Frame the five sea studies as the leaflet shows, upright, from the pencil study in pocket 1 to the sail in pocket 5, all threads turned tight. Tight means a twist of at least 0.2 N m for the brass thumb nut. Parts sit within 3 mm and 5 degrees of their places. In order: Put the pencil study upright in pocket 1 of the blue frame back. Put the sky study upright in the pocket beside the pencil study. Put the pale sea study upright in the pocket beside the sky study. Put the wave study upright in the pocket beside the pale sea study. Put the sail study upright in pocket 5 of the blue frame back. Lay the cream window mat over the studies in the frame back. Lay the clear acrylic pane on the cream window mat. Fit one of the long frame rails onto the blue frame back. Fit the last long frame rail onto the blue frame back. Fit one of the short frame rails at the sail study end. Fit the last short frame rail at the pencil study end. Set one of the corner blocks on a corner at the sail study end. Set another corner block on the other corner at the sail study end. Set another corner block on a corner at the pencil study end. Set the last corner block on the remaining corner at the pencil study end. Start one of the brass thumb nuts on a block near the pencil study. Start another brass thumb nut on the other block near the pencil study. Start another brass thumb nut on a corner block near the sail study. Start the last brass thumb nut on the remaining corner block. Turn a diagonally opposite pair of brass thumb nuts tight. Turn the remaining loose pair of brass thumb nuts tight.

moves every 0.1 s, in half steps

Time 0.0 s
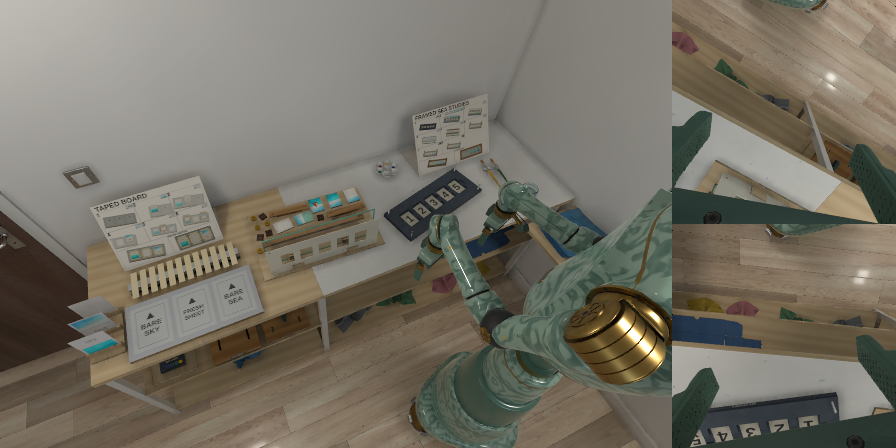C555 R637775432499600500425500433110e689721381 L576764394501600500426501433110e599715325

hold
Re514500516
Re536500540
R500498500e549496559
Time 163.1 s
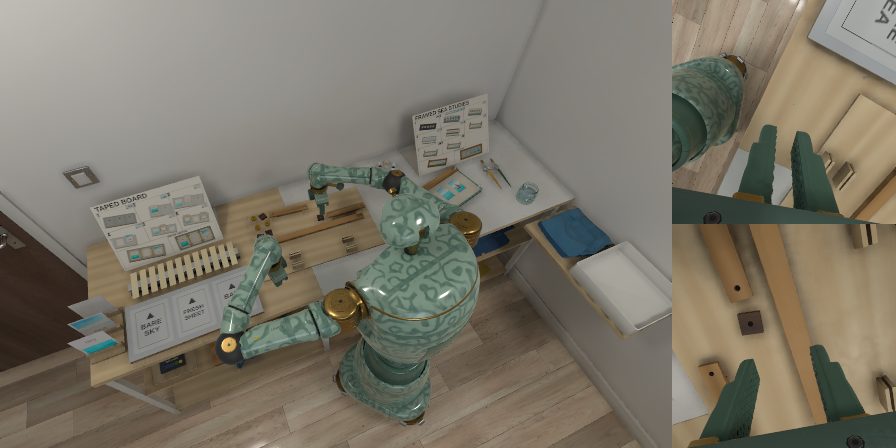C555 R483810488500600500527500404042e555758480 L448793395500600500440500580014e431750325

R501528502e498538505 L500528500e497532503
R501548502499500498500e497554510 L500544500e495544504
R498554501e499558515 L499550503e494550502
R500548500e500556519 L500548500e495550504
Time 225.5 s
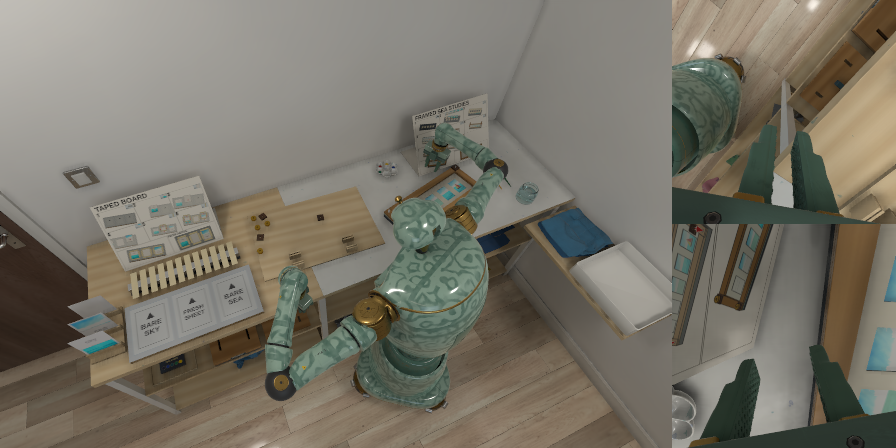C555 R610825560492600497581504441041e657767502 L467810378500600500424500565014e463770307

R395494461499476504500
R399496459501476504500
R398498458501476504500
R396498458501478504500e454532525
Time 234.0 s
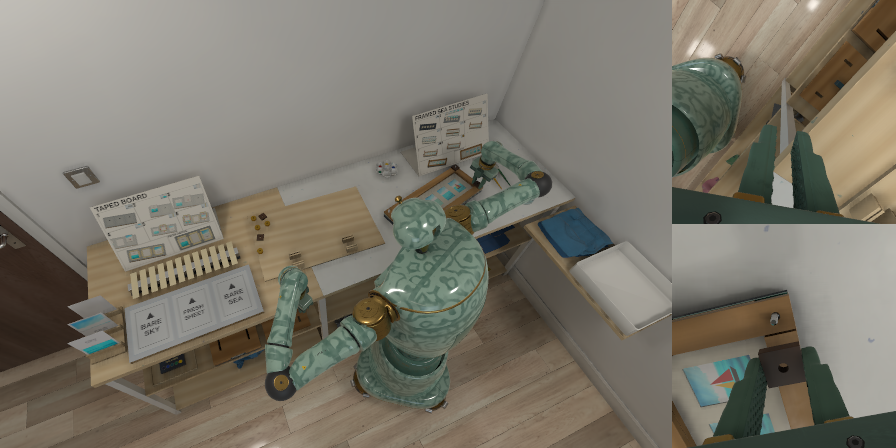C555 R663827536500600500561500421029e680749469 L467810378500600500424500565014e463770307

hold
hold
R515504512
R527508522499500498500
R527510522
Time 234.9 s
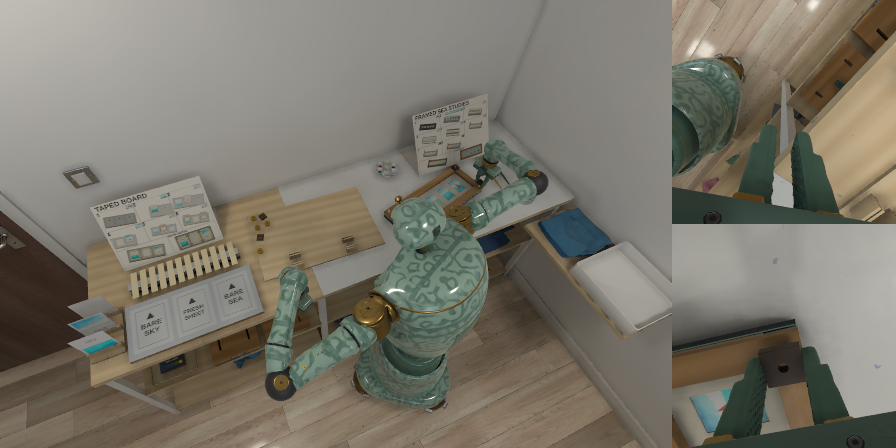C555 R668830540500600500561499421029e679752472 L467810378500600500424500565014e463770307

hold
hold
R503502501
R503504501
R503506501
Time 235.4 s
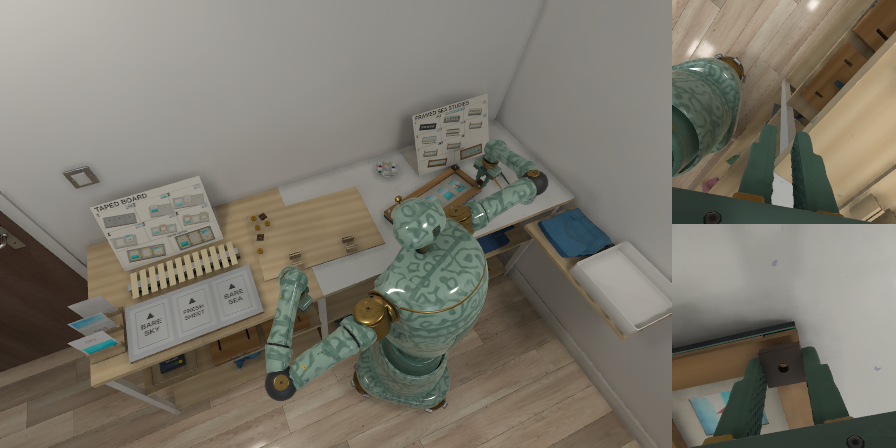C555 R669830540500600500561499421029e679752472 L467810378500600500424500565014e463770307

R502508499
R500508500
R500506500
R500506500
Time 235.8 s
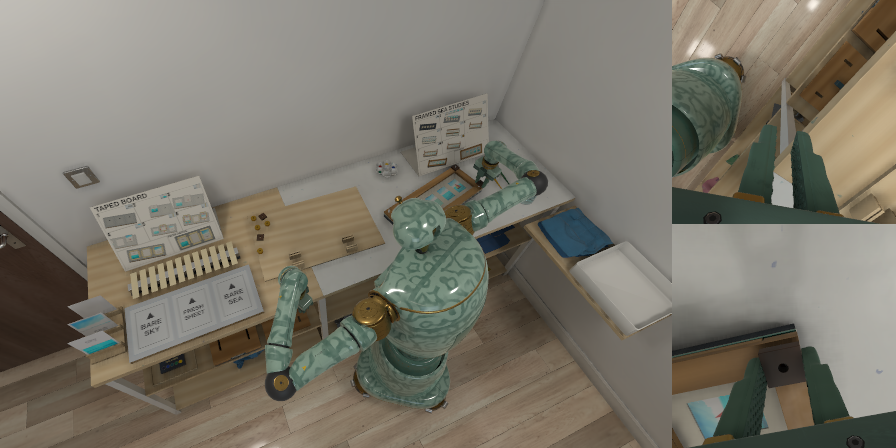C555 R669831540500600500561500421029e679752473 L467810378500600501424500565014e463770307

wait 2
R500510500
R500516500
R500520500
R500524500
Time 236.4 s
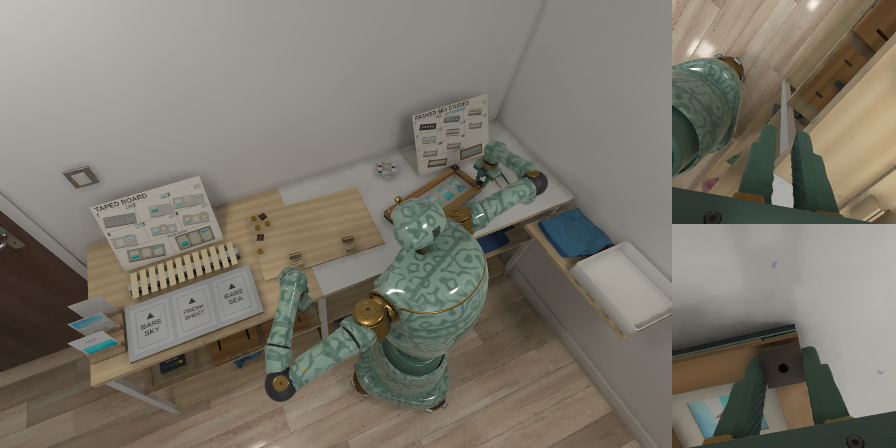C555 R669831540500600500561500421030e679753473 L467810378500600501424500565014e463770307

R500524500
hold
hold
R500508500
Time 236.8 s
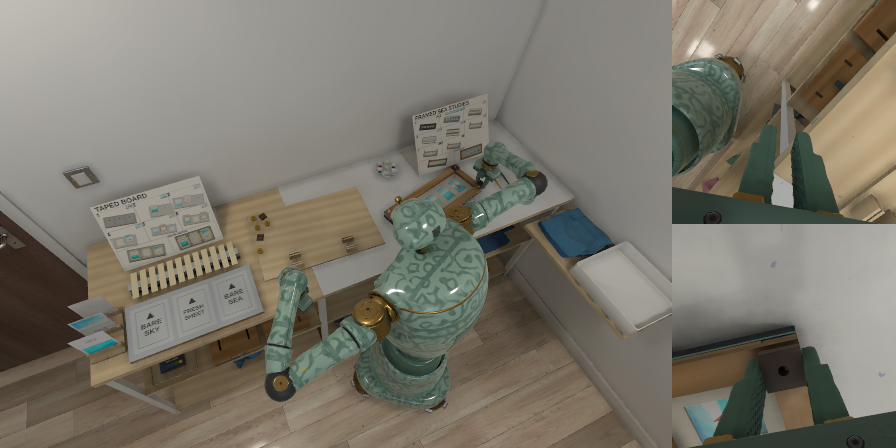C555 R669833540500600500561500421029e679753473 L467810378500600501424500565014e463770307

R500500500
R498494501
R498486501
R499486498
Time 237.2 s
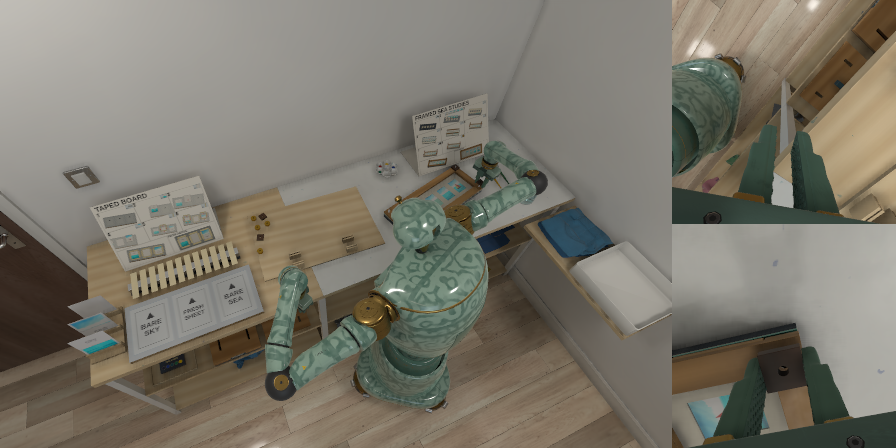C555 R669831541501600500561499421029e679752473 L467810378500600500424500565014e463770307

R497490499
R498500501
R500508500
R500510500
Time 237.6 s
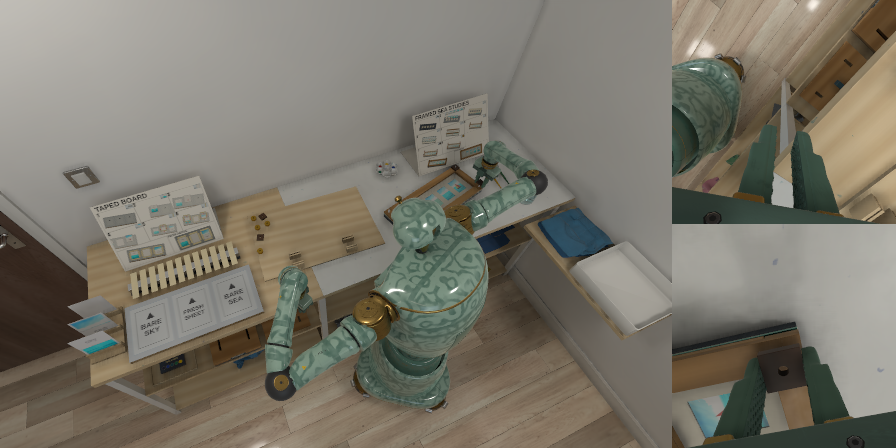C555 R668832540500600500561499421029e679752473 L467810378500600500424500565014e463770307

R500508500
R500506500
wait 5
R502498499
hold
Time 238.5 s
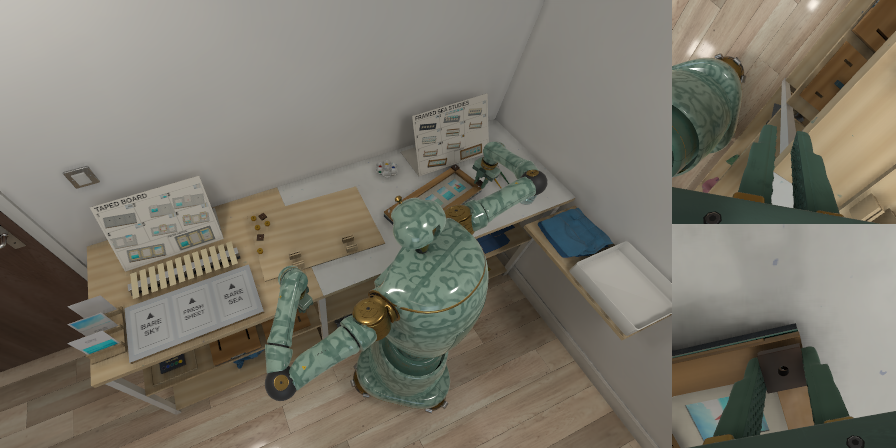C555 R668832541500600500561499421029e679753473 L467810378500600500424500565014e463770307

hold
hold
R502506499
R501510497
R500512500
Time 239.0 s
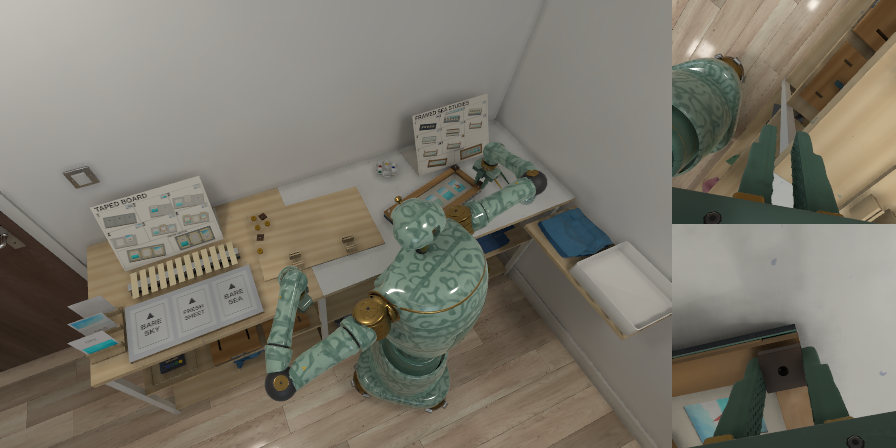C555 R668834540500600500561499421029e679753473 L467810378500600501424500565014e463770307

R501514502
R503508501
hold
hold
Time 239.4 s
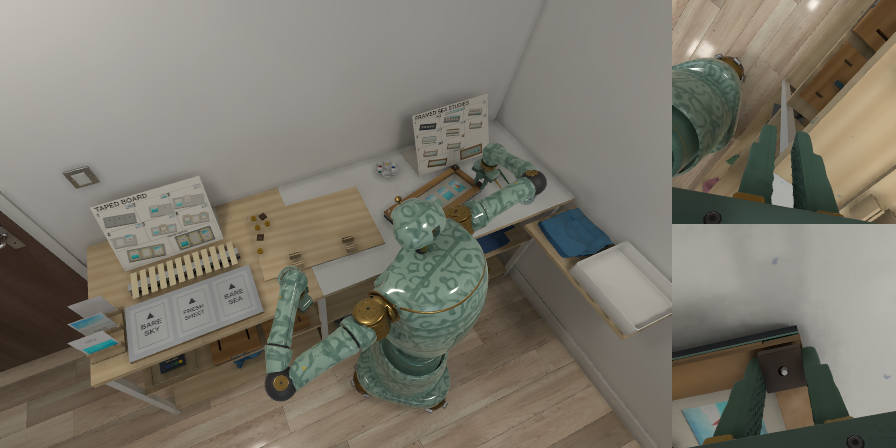C555 R668835540500600500561500421029e679753474 L467810378500600501424500565014e463770307

R502502499499500498510
R502502499499500498509
hold
hold
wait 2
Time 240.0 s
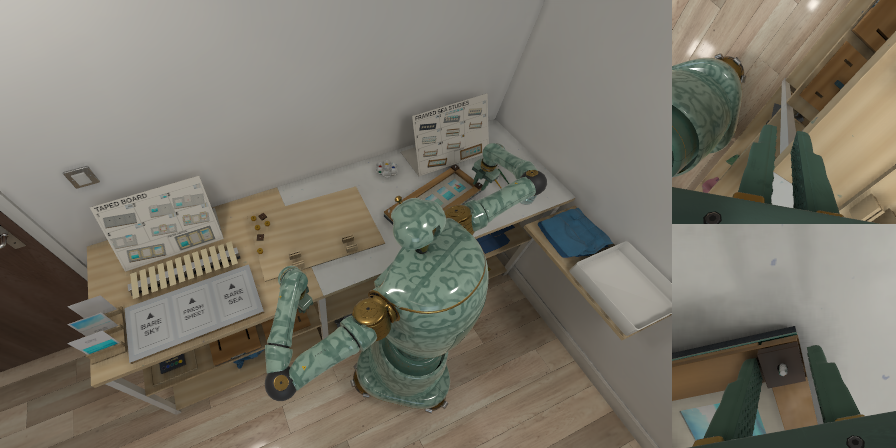C555 R668835540501600500561499421038e679753474 L467810378500600501424500565014e463770307

R496478501500498500500e504500492
R485454499500494500503
R447452495500484500500
R407468490500472500500
